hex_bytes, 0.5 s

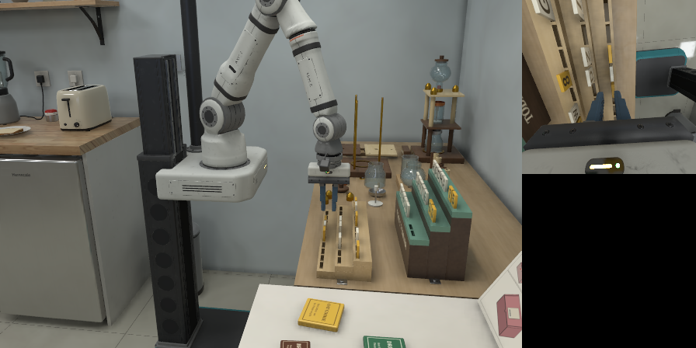R 176 490 1201, 1 100 0, -98 1 18, 18. Base. Camera 577, -1 31 95, 100 3 0

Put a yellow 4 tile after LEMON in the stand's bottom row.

7EB8489C8800800800D60800800800
